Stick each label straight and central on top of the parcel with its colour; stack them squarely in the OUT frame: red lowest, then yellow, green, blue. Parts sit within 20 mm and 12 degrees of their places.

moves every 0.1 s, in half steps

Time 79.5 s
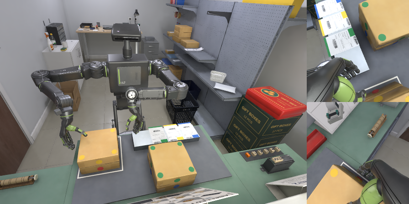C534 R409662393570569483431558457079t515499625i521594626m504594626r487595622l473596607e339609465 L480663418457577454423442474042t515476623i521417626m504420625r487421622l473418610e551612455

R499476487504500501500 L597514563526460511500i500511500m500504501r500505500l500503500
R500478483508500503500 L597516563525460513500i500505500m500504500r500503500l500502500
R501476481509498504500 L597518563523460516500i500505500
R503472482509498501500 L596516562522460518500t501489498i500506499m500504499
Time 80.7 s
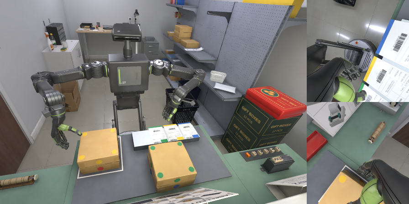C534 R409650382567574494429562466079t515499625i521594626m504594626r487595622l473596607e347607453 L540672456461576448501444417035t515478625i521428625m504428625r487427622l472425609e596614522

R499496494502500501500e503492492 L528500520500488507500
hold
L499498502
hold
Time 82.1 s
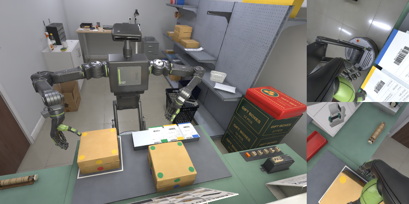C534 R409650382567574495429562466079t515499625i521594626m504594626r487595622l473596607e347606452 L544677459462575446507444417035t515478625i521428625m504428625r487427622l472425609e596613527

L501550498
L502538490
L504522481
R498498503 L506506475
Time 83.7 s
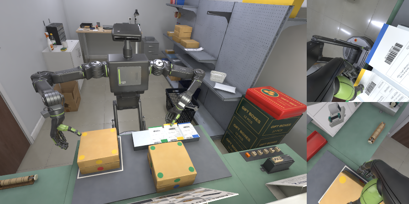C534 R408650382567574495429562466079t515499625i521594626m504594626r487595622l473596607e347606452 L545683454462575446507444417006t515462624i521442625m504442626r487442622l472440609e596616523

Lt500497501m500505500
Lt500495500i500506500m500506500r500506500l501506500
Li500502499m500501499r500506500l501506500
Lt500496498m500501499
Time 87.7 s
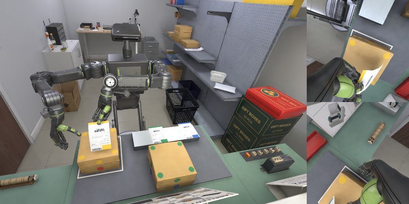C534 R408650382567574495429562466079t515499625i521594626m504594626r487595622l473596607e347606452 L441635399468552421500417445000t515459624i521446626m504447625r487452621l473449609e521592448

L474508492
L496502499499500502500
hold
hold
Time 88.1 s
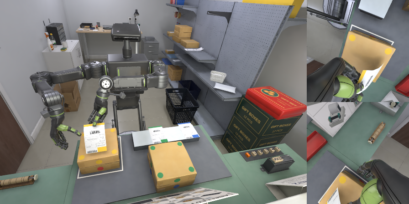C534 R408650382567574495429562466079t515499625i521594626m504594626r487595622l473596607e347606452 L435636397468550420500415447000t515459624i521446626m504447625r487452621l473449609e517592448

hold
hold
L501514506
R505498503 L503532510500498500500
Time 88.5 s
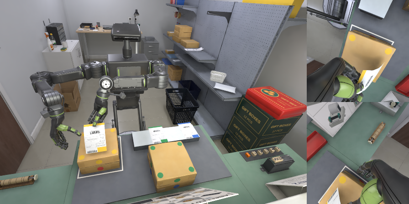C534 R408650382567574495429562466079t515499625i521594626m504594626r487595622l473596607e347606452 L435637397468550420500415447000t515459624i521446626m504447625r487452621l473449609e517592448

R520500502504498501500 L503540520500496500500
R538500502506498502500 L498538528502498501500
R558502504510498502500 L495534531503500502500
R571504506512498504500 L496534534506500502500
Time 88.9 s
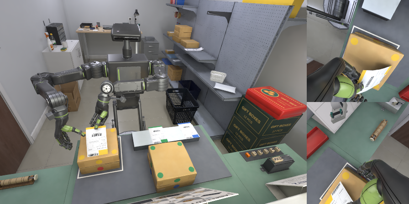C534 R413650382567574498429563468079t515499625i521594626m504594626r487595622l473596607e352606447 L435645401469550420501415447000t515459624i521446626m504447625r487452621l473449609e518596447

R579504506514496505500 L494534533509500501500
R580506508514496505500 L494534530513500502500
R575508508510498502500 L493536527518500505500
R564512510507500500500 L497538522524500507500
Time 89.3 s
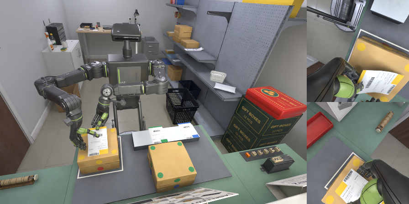C534 R431652383564576508428564473079t515499625i521594626m504594626r487595622l473596607e363606437 L433654408468557425503421438000t515459624i521446626m504447625r487452621l473449609e518601447

R550512513 L497536518524500507500
R538512512 L497532515523500506500
R523506509 L498518510515500503500
hold
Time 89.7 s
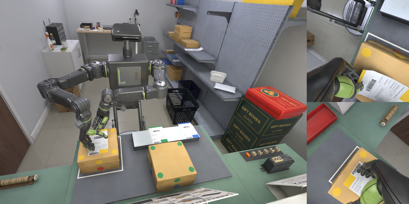C534 R440655385564576509428564474079t515499625i521594626m504594626r487595622l473596607e368607434 L433662411465567435506432427000t515459624i521446626m504447625r487452621l473449609e518607447

Lt501498500i500502499
hold
hold
hold
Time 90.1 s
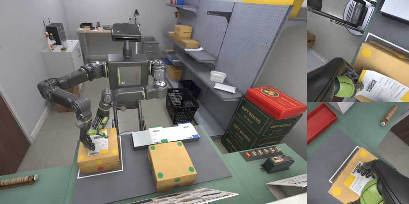C534 R440655385565576509428564474079t515499625i521594626m504594626r487595622l473596607e368607434 L432662411465568435506432427000t515459625i521446625m504446625r487452621l473449609e518607447

L503498502
L503496502
hold
hold
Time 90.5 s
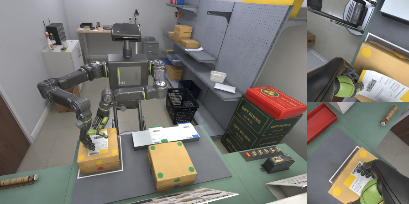C534 R439655385565576509428564474079t515499625i521594626m504594626r487595622l473596607e368607434 L433661411465567435506432427000t516459625i521446625m504446625r487452621l473449609e518607447

L503498502
hold
R508502506
R518514513500498500500
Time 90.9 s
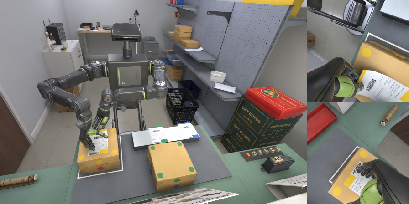C534 R440655385565576509428564474079t515499625i521594626m504594626r487595622l473596607e368608434 L433662411465567435506432427000t516459625i521446626m504446625r487452621l473449609e518607447

R520524514
R511528508e504506498
R507522505 Lt500499500i500501500
R502510504m500501500 Lt500499500i500499500m500501500
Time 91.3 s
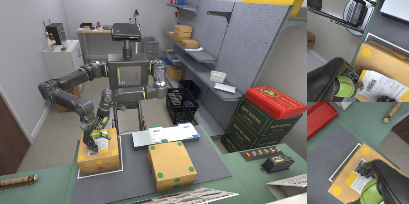C534 R442660386564576509428564473078t515499625i521593626m504592625r487593622l473596607e369608433 L433661411465567435506432427000t515459625i521446626m504446625r487452621l473449609e518607447

Rm500503500r501502500 Lt500502500i500498500m500498500r500498500l500498500
Rr500503500 Lt500504500i500495500m500496500r500495500l500495500
Ri500502500m500504500 Lt500512500i500490500m500489500r500489500l500486500
Rr500504500 Lt500514500i500488500m500484500r500484501l500482500
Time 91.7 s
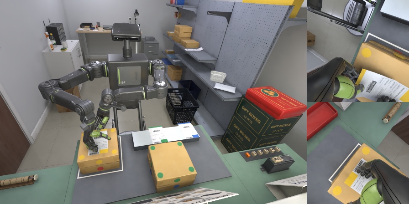C534 R442660386564576509428564473078t515499625i521593626m504592625r487593622l473596607e369608433 L433662411465567435506432427005t515462625i521442626m504443626r487449621l473446609e518607447

Ri500503500m500505500 Lm501485499r500488500l499488500
Ri500503499r501505500 Lm501489498r500491500l500493500
Rm500506500 Lr500495500
Ri501504499r501506500
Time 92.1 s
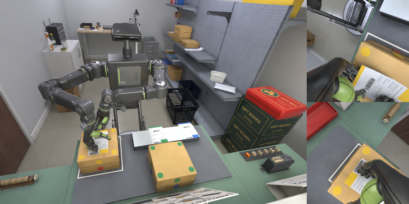C534 R442660386564576509428564473078t515499625i521593625m504592625r487593622l473596607e369608433 L433662410466567435506432427030t515475625i521432626m505427625r487432621l472429609e518607447

Rm500506500 Lm500502500
Lm499506501
Rm499506500r500506499
hold
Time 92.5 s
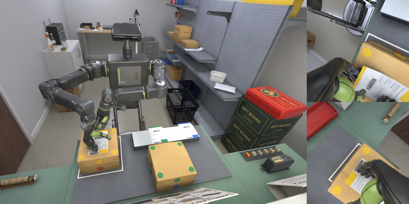C534 R442660386564576509428564473080t515499625i521595625m504593625r488594622l473596607e369608433 L433661411465567435506432427029t515475625i521432626m504430625r487431621l473429609e518607447

hold
Lm500501500
Rr500506499 L500498503
Rm499506500 L497494515
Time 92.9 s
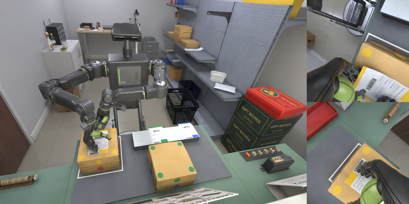C534 R442660386564576509428564473080t515499625i521595625m504594625r488594621l473596607e369608433 L433661411465567435506432427029t515475625i521432626m504432625r487431621l473429609e518607447

Rr500507500 L494488530t500505500i500495500m500495500r500494500l500495500
Ri500501501m499507500 L494484537t500517500i500483500m500483500r500483500l500483500
R500506503 L496482537500502500500t500524500i500475500m500476501r501480501l500479498
R501492506 L508482530499510494500m500481500r500482500
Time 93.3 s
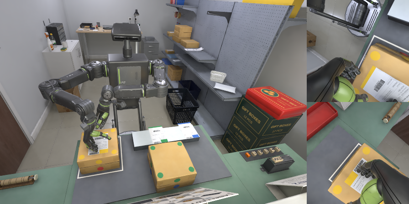C534 R442660386564576509428564473080t515499625i521595626m504594625r488595622l473596607e369608433 L431659417465567435506432427051t515486625i521420626m504420626r487419622l472416610e518605447

R500478507m500506500 L520480524499518487500t500510499
R495472521i500499500r500504499 L528478520499524484500r500495499l500497499
R491476538i500499499m501496500r500497500 L532476517498526482500r500498500
R488484548m500495500r500495500 L535474520498526482500l500498499
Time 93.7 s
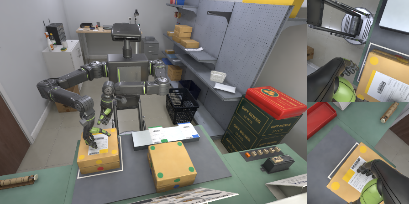C534 R441656390564576509428564473082t515499624i521595626m504599625r488600621l473596607e366607435 L436655422462571440487432428080t515500624i521406626m504406625r488405621l472405607e520601447

R490494549m500495500r500495500 L533474519498526482500
R489506546 L535476517497526480500
R490516539 L534478514498526482500l500500501
R494524523 L528480512499522484500l500501501
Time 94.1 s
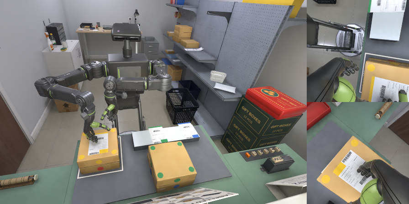C534 R439656399565576509428564473080t515499624i521595625m504595625r488595621l473596607e361608439 L443651425461574446466434433080t515500624i521406626m504406625r487405622l472404606e523595448

R500530510 L522484511498516489500l500501500
R502520504 L511490508499508494500l500499500
L505496503
Rm500503500 Ll500499500
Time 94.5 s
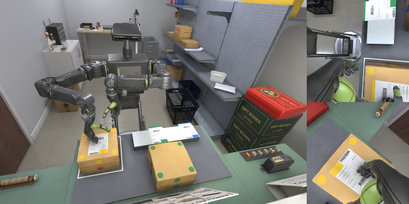C534 R438660400564576509428564473078t515499624i521593625m504592625r488593621l473596607e360609439 L446648427461577449455436438080t515501624i521406626m504406625r487405622l472404607e523593448

Ri500501500r499503500
Rm500504500
Ri500502501r499504500
R502500504m500505501 L513498499498502499500
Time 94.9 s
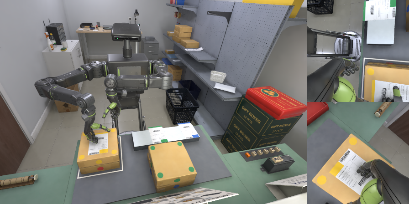C534 R438660400564576509428564473078t515499624i521593626m504593625r487593621l473596607e360609439 L446648426461577449455436438080t515501624i521406626m504406625r487405622l472404607e523593448

R504488505i500503500r500505500 L530498492498506496500
R505476503m500505500 L557498481496510495500
R503466502i500500499m500503500r500501500 L581496471496514492500
R513468499m500499500r500498500 L599496467494516491500
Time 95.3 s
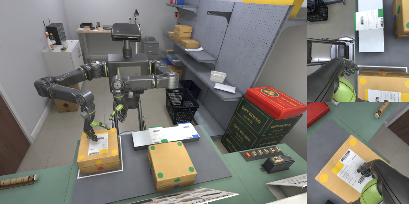C534 R438656400564576509428564473082t515499624i521595626m504597626r487597621l473596607e360607439 L457648422460577450449436442080t515501624i521406626m504406625r487405622l472404607e532593449

R529478493497500500500m500497500 L606498464492516490500
R548486485493500500500 L609500464492518490500
R565492477491500499500 L609498464492518490500
R578492472490498498500e561494462 L609498464491518491500
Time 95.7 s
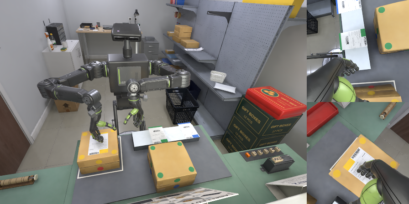C534 R450653396565576506429563470080t515499624i521594625m504595626r487595621l473596607e368607434 L483648413459577451436438455080t515501624i521406626m504406625r487405622l472404607e549592455

R585492469488500496500e568492462 L607500463490518490500
R585490469487500498500 L607500463490516490500
R585490469487500498500 L607500463489516492500
R585492469488500496500 L610500462489518492500
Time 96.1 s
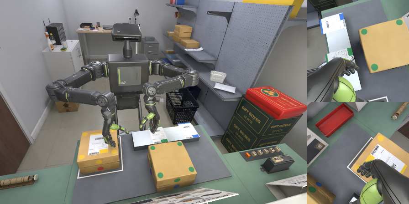C534 R468652388566575500430561464080t515499624i521594625m504595626r487595621l473596607e383605426 L506649404457576451427439469080t515501624i521406626m504406625r487405622l472404607e564594464

R587494470490500498500 L609502464490518493500
R586496472490500498500 L609504464489518495500
R585496469488500496500 L607506463489518495500e547510548
R583500468487500494500 L607508463487518494500e539510542
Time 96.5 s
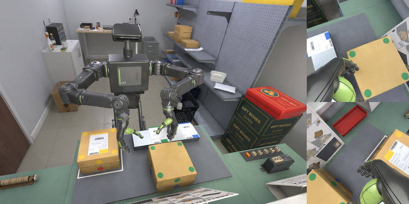C534 R487651380568573494431560459080t515499624i521594625m504595626r487595621l473596607e400605422 L529650396453574452422440484080t515501624i521406626m504406625r487405622l472404607e576596474

R582502470489500495500 L604508463486516495500e534516539
R580506470489500495500 L603510465488516496500e529520535
R576510472489500495500 L601514464488516496500e522522528
R563510476491502496500 L588512469488516496500e515518518
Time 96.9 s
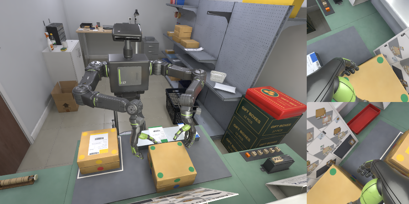C534 R502653374570571490433559455080t515499624i521594625m504595626r487595621l473596607e417606422 L549653388449571451419441497080t515501624i521406626m504406625r487405622l472404607e582600481

R547510482492502497500 L568510477490512498500
R527508490494500498500 L541506487494506498500
R508502496 L513500495
hold
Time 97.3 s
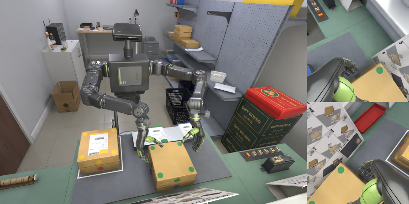C534 R510655371570570487434558453080t515499624i521594625m504595626r487595621l473596607e425607423 L559655385447569451419442505080t515501624i521406626m504406625r487405622l472404607e584602484

L496496502500500500500
hold
hold
hold
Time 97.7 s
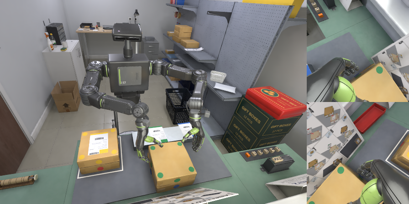C534 R510655371571570487434558453080t515499624i521594625m504595626r487595621l473596607e425607423 L559655385447569451419442505080t515501624i521406626m504406625r487405622l472404607e584602484

L496498502
R494498501 L493498500
hold
R494498501
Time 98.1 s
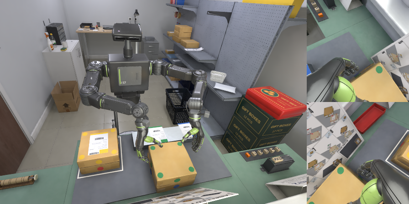C534 R509655371571570487434558453080t515499624i521594625m504595626r487595621l473596607e424607423 L558655384447569451419442505080t515501624i521406626m504406625r487405622l472404607e584602483

L496496502
hold
R498500503 L496500502
R495520507500502500500 L497520500500502500500
R496542509500506500500 L498544499500506500500
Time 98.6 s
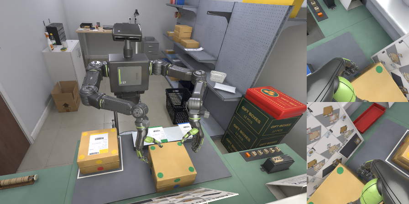C534 R509655371571570487434558453080t515499624i521594625m504595626r487595621l473596607e424608423 L558656384447569451419441505080t515501624i521406626m504406625r487405622l472404607e583603483

R498556510500508500500 L499556494500506500500
R502556511498506499500 L496556495498506499500
R511542512498504499500 L485540494498504499500
R521522512 L473520496
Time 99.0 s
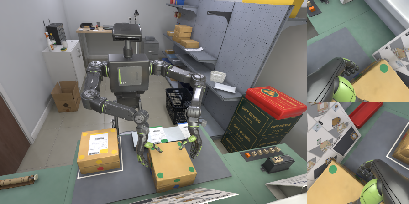C534 R510668373570569483432558456080t515499624i521594625m504595626r487595621l473596607e425614423 L557668383445569454419442509080t515501624i521406626m504406625r487405622l472404607e582608481

R526506511 L466506496
R528498510 L465498495
R523486509 L472486495
R523476509i500497501m500497500 L472474495i500503500
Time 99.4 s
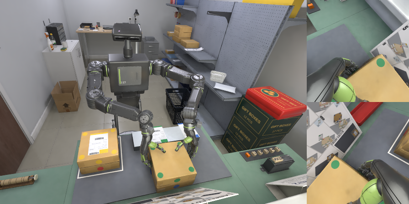C534 R514669374569570482430557456084t515499624i521598624m504598625r487596621l473596607e431614425 L553669382446570454419442509084t515501624i521402625m504402625r487404622l472404607e581608479

R520464509502498497500m500494500r500497500 L476464496m501506500
R515458510i500492502m501491501 L478458497498504503500i500509501m501509500r500505500
R514468512i500489502m501489501r500494501 L478466499i499511502m501511501
Ri500488502m501487501r500493501 Li499512502m501512501r500507501
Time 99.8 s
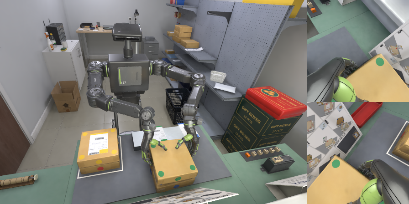C534 R515663374568571482429556457087t515499624i521601624m504602625r487599621l473596607e432611425 L552663382446571454418443508086t515501624i521400624m504399624r487402621l472404607e581605479

Ri500487502m501486501r500492501 Li500512502m501513501
R515492510i500486502m501485500 Li500513502m501513501r501507501
R514490512i500486502m500485500r500492501 L475492497i500514502m501514501r501507501
R500480514500496493500i500486502m500485500 L460480501i499515502m501515501r500507501
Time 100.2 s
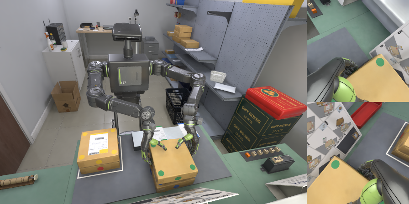C534 R515663374567572482429556458084t515499624i521598625m504598625r487596621l473596607e431611425 L553663382447571454418443508084t515501624i521401624m504401625r488403621l472404607e581605479

R485468518i500486502m500485500r500493501 L443466504i499515502r500507501
R464454524i500486501m501485500 L419454507i499515502m500515501
R447446526i501486501m501485500r501494501 L400446513i500515501
R432446528i501486501m501485500 L384446516i500515501m501515500r500506500e477470474
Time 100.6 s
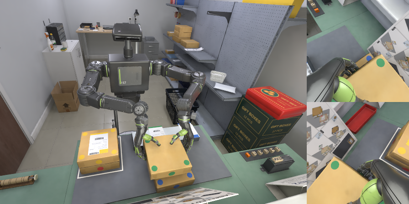C534 R504656376567571481429556458081t515499624i521596625m504596625r488595622l473596607e419607422 L543656384447571454418444507082t515501624i521403625m504403625r487405622l472404607e580602478

R422452531i500486501m500485500 L375448517m501515500
R417456532m500485500 L368456517i500515501m501515500
R414460532m500484500r500495501 L367462519498506506500i499515501m501515500
R414468532i500486501 L366470521i499515501
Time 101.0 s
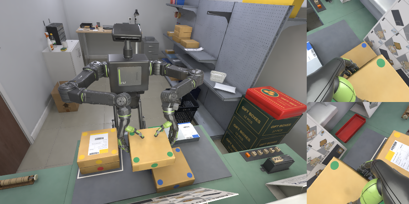C534 R483648380567571481429556458081t515499624i521595625m504596625r488594622l473596607e397603423 L521648388448572454417444507081t515501624i521404625m504404625r487406621l472404607e573596471

R414474532 L365472522i499516501m501516499r500504501
R414478532 L365478522
R412482531i499486501r499496500 L365482522
R412486531i499485501m500483499 L363484524r501503500
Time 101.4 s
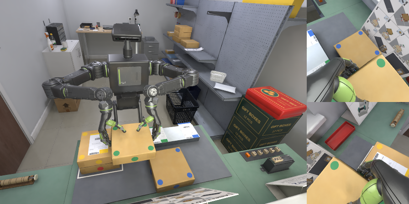C534 R460644385567572481429556458081t515499624i521595625m504596625r488594622l473596607e375603430 L498645393448572454417445507081t515501624i521405625m504405625r487406622l472404607e562593462

R412490531500494493500 L365488525
R412494531 L366494523i500517502m500516500
R415498531 L366498523
R416504529500494493500m501483499r500497500 L369502523e403498464
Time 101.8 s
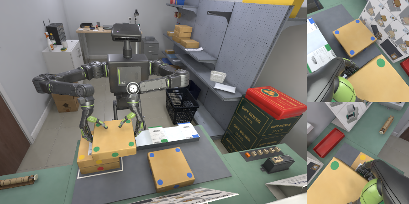C534 R439644389567571481429556458081t515499624i521595625m504595625r487594622l473596607e356604443 L477644397448572454417445507081t515501624i521405625m504405625r488406622l472404607e545591454

R419510529 L373510524m501517499r500502500
R436522526 L390520521i499518501
R457530523i500485502m501482500 L412530517499504509500e435536481
R487532515r501497500 L441530510e459552486
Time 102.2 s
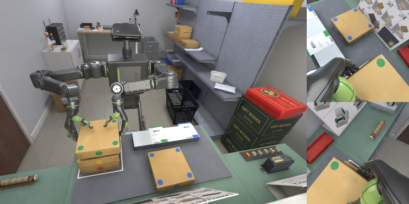C534 R417649394568571481429556458081t515499624i521595625m504595625r487594621l473596607e343606459 L455649402448572454417445507081t515501624i521405626m504405625r488406622l472404607e529593449

R509528511m501482499 L465528505i499518500m500517499e481546492
R523524509i500484501r500498501 L477522501r500501500e491532496
R525518510m501481499r500498501 L479516502i500518500e492528497
R525508510 L478506504i500518501m501517500e494520498
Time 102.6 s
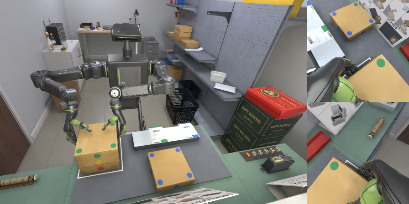C534 R415655394567572481429556458080t515499624i521595626m504595625r488594622l473596607e342608461 L454655402448572454417444507080t515501624i521406625m504405625r488407621l472404607e528600448

Re502496497 Lr500500501e491514499
R525500510r500499500
Lr500499500
R523500509i499485500m500482499 L479498502
